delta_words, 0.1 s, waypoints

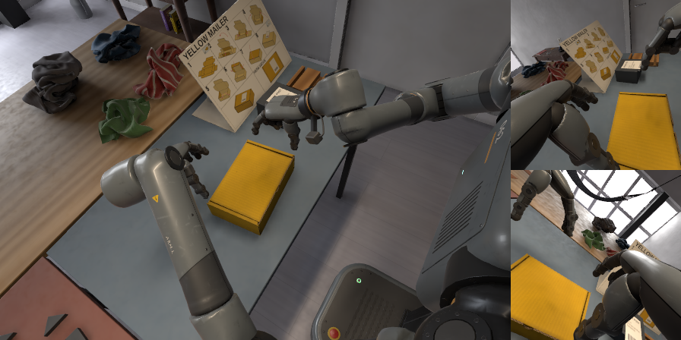R -5 569 470, -14 99 7, -85 -15 51, 57, tips 17 -4 124, 28 96 125, 6 44 75, -13 40 67. L -182 585 386, 36 93 10, 16 4 -99, 96, tips 17 9 123, 29 -104 124, 6 -102 124, -18 -102 121. Base. Camera 794, -8 83 55, 100 10 0

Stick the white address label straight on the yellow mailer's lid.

R right 24 down 31 away 47 tipaway 5 cw 6 tipleft 11 close 21t500515500i499483500m500500500r500500500 L right 6 down 11 tipnear 1 cw 1 tipleft 4 close 27t500484501i499514501m500516500r501517500 B500500500
